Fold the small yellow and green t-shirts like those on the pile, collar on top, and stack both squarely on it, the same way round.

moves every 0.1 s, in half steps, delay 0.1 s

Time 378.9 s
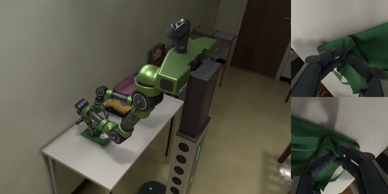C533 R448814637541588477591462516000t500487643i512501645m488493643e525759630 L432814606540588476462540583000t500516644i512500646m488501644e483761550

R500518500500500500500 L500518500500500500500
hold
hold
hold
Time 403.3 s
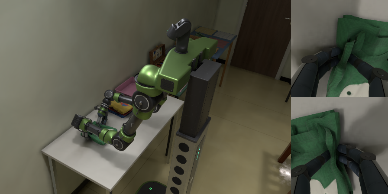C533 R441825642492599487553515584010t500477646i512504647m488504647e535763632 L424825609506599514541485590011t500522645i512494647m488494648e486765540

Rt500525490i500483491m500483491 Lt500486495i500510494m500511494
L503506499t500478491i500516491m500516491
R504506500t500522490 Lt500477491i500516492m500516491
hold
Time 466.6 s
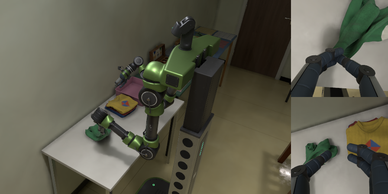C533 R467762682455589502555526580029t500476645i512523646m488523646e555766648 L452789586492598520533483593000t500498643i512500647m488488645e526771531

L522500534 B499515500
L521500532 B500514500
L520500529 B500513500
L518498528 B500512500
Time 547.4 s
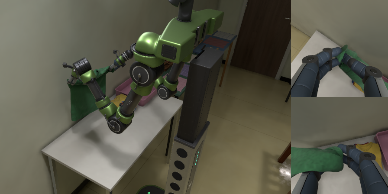C533 R456720671446578531559509580000t500495646i512505648m488505647e551726621 L405703590454585527505472596000t500510645i512496646m488496646e482723528

R486432496495502496500 L493504481
R487440494 L496502485
R492452494 L499502488
R494462495498500499500 L500500491
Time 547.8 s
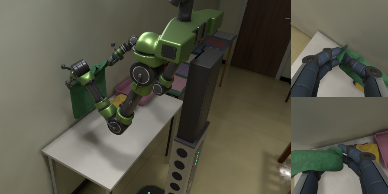C533 R453709671449580530560509579000t500495646i512505648m488505647e543723627 L404704587454585527505472596000t500510645i512496646m488496646e482723527

L501500494
hold
R503496499
hold
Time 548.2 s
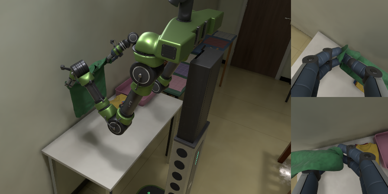C533 R452705670449581529560509579000t500495646i512505648m488505647e539722630 L403704586454585527505472596000t500510645i512496646m488496646e483723526

hold
hold
hold
L503498499
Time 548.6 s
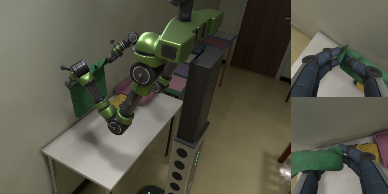C533 R452704670449581529560509579000t500495646i512505648m488505647e539722630 L403704586454585527505472596000t500510645i512496646m488496646e483723526

hold
hold
L503498499
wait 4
R503508499 L503508499
R503520499 L503520499
R505536498500502500500 L504536500
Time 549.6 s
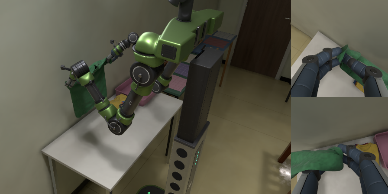C533 R452705671449581529560509579000t500495646i512505648m488505647e540722630 L404705586454585527505472596000t500510645i512496646m488496646e483723526

R506548496498502499500 L505550498
R509562495 L508564497498500499500
R511572496499502497500 L511572494
R515578496499502497500 L514578493
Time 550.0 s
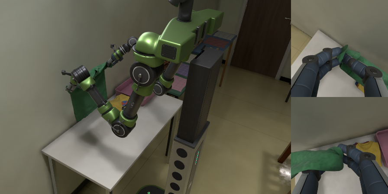C533 R453714670450581529561510579000t500495646i512505648m488505647e544724626 L404714586455585526504473596000t500510645i512496646m488496646e488725524

R518580495497502496500 L516580494499500497500
R521580492 L519580493497500496500
R522580490497502496500 L521580492495502496500
R526576486495504496500 L526576488495502496500
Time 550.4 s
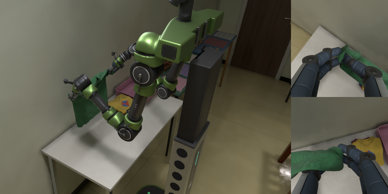C533 R456728670452583529562509578000t500495646i512505648m488505647e551726621 L407728586456586525504474596000t500510645i512496646m488496646e496727520

R532574484495504496500 L532574484495502496500
R538570480495504496500 L538570480495502496500
R544566476496502494500 L543568478494502495500
R548564474494502493500 L547564475492502494500
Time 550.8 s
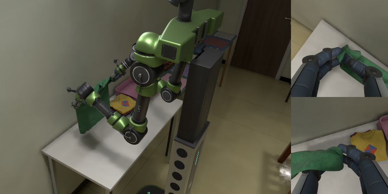C533 R461740667455585527564510576000t500495646i512505648m488505647e558728615 L412740583459588523505476597000t500510645i512496647m488496646e504728516

R550562473495504491500 L549562474493502492500
R550560473493504490500 L550560473493502492500
R553558472494504489500 L553558472493502492500
R553556472493504488500 L554556470491502491500
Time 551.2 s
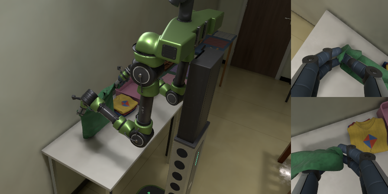C533 R469751663459588526566509575000t500495646i512505648m488505647e566729609 L420751579463591520505480598000t500510645i512496647m488496646e512729512

R556554471493502486500 L556554471490502489500
R556550469492502485500 L556552469490502489500
R559548468492502483500 L558552470490500489500
R560548466491504482500 L559550468488500488500
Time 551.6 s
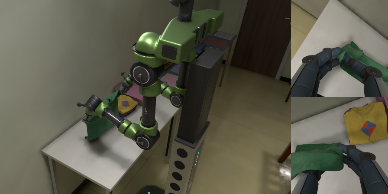C533 R478761658467592522567506574000t500495646i512505648m488505647e572729603 L429761574469594515505486599000t500510645i512496647m488496646e519728508

R560546466491504481500 L560546466489500486500
R560544466490504478500 L562544467489502486500
R561542464490502478500 L563544465489502486500
R561542464490502478500 L563542465487500485500
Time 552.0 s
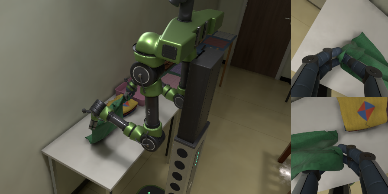C533 R489769652478596518569502572000t500495646i512505648m488505647e577728599 L439769568476597509505492600000t500510645i512495647m488496646e526727504

R563542463490502478500 L563542465487500485500
R563540463490502478500 L563540465485500484500
R563538463490502478500 L563540463485502484500
R563536463490502478500 L564538462486502482500
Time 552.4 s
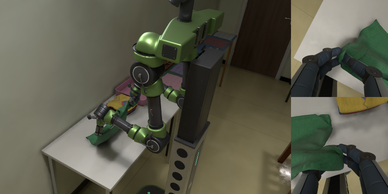C533 R499776646491599513570497571000t500495646i512505648m488504647e581727595 L450776563484599502504499600000t500510645i512495647m488496646e531726500

R563534463490504478500 L566536462484502482500
R564532462489504475500 L566532462482502481500
R565530460490502473500 L566530462483502479500
R565530460490502473500 L566530462483502479500
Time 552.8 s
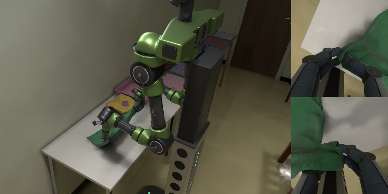C533 R510782640504600507571492570000t500496646i512505648m488504647e585726592 L461782556495600493506508600000t500510645i512495647m488496646e535725497

R567530461490502473500 L566530462481502478500
R566530462491502476500 L564532462483504479500
R566532462490502478500 L564532462483504479500
R564536462491502481500 L564536462487504481500
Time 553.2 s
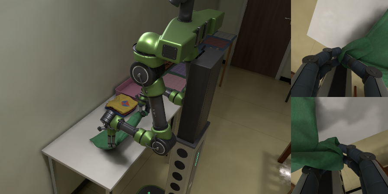C533 R521787633519598502570485570000t500496646i512505648m488504647e588725589 L472787550507598483509516598000t500510644i512495647m488496646e538723494

R564538462493502481500 L563538463488504483500
R562540463496502485500 L563542465491504487500
R558540465497502488500 L557542467492502489500
R540530475497502492500 L540530477494502493500
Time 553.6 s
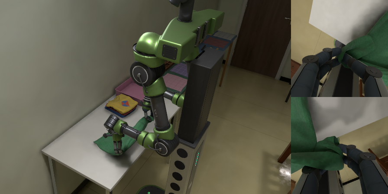C533 R532794627529596498569481570000t500496646i512505648m488504647e593723586 L483794544516596476513522597000t500510644i512495647m488496646e541722491

L522516486
hold
hold
hold
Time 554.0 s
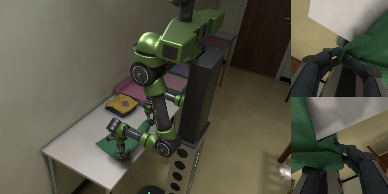C533 R536796624531595497569479570000t500496646i512505648m488504646e595722584 L487797541518595474514523596000t500510644i512495647m488496646e543721490

hold
hold
R500500500 L500500500
R499500502 L499500502
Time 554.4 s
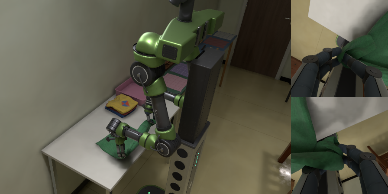C533 R536796624532595497569479570000t500496646i512505648m488504646e595722584 L487797541518595474514523596000t500510644i512495647m488496646e543721490

hold
hold
L500500500
hold
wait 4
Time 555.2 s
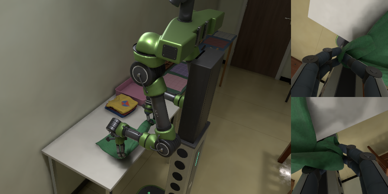C533 R536797624532595497569479570000t500496646i512505648m488504646e595722584 L487797541518595474514523596000t500510644i512495647m488496646e542721490

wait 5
R503504499 L504504497
R508510497 L507510494
R513520495 L512518493500502500500
R517526492 L516524490
R520534490503500499500 L521532488
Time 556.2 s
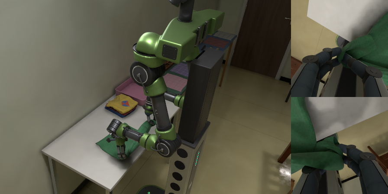C533 R537799624531595497569479570000t500496646i512505648m488504646e595722583 L488799541518595474515523596000t500510644i512495647m488496646e543721489

R521540488 L522538486500502500500
R521544488 L522542486498504499500
R518546489 L519544487
R517546492 L518546489501504498500
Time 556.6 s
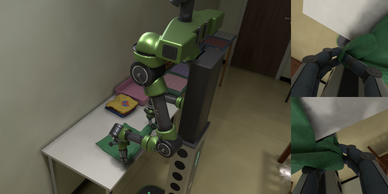C533 R541805622532595498568478570000t500496646i512505648m488504646e596721582 L491805538518595473516524596000t500510644i512495647m488496646e544720488

R514548493 L516548490
R512548493 L514548493502504501500
R512548493501500503500 L511548494
R510546493 L511546496502504501500
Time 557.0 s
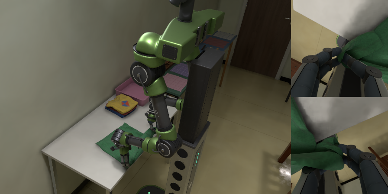C533 R543814621532595498568478570000t500496646i512505648m488504646e595721582 L494814537517595474518523596000t500510644i512495647m488496646e544720488

R509540495 L509540495
R505532498 L506532496502502501500
R504524497 L503524499
R503514499 L502514501
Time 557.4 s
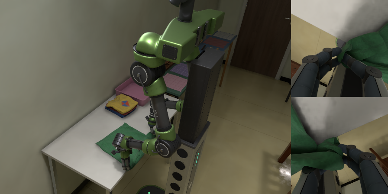C533 R544820620531595498569479570000t500496646i512505648m488504646e594721582 L495820536517595474519522595000t500509644i512495647m488496646e542721489

hold
L500502500
R500500500
hold
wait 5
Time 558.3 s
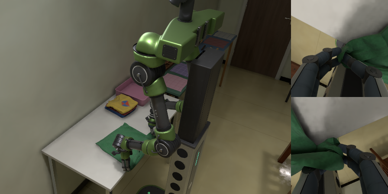C533 R544821620531595498569479570000t500496646i512505648m488504646e594722582 L496822536517595474519522596000t500509644i512495647m488496646e542721489

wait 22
Lt500482491i500514493m500513493
Lt500496496i500500497m500499497
Lt500510501i500486500m500485500
Lt500515501i500482500m500482500
Lt500516502i500483501m500482501
Lt500508501i500491501m500491501
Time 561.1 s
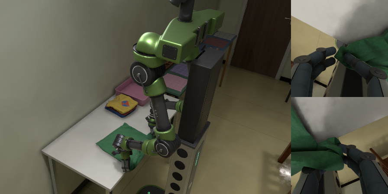C533 R544821620531595498569479570000t500496646i512505648m488504647e594722582 L495822536516595474519522596020t500520645i512482646m488483646e542721489

Lt500502500i500497500
hold
hold
Lm500501500
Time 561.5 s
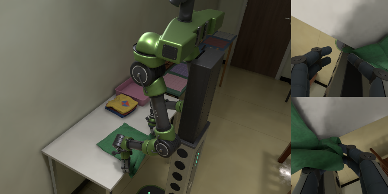C533 R544821620531595498569479569000t500496646i512505648m488504646e594722582 L495822536516595474519522595031t500524645i512477646m488476647e542721489

hold
hold
hold
hold
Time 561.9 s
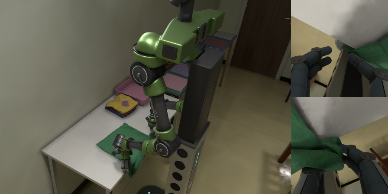C533 R544821620531595498569479569000t500496646i512505648m488504646e594722582 L495822536516595474519522595030t500524645i512477646m488477647e542721489

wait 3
L500498500
L499490497
L496478494
L493462492
L490450493501502503500
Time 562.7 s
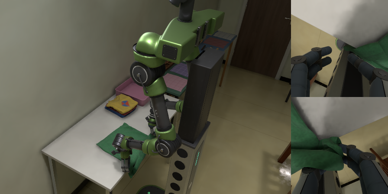C533 R544821620531595498569479569000t500496646i512505648m488504646e594722582 L495819536516595474519522596030t500524645i512477646m488477647e543721489

L480446506505502504500
L469448523508502506500
L460462543512502508500
L457476555512502508500
